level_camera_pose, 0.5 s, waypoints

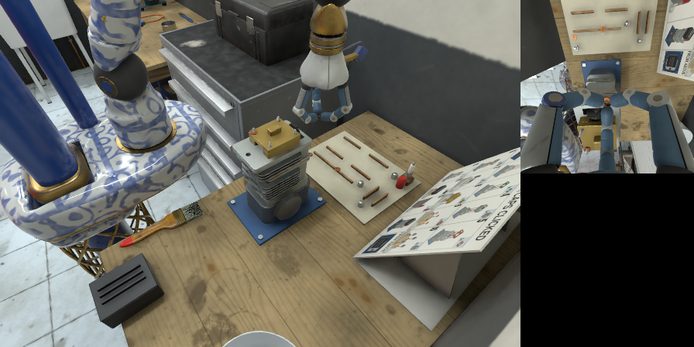R 108 369 498, 1 100 0, 2 0 -100, 11, tips 0 -14 132, 11 6 132, -12 7 132. Base. Camera 622, -3 73 68, 100 4 0
R527592375501600500502500400011t500500500i500500500m500500500 B500500500

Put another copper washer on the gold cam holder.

R506589375500600501475501403000t500503499i496498497m504498497 B500499500
